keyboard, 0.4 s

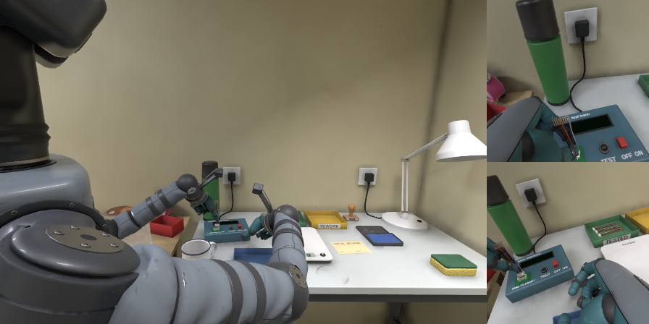R 9 378 706, -69 67 27, 42 6 91, 14, tips 17 26 107, 17 68 108, 6 43 74, -10 40 66, -21 39 60. L -99 374 824, 45 88 14, 30 1 -95, 0, tips 15 -40 124, 17 -52 125, 6 -46 62, -10 -43 56, -22 -42 51. Camera 471, 0 20 98, 100 0 0

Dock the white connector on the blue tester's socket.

L> a6 f7 w1 i1 q1 l3
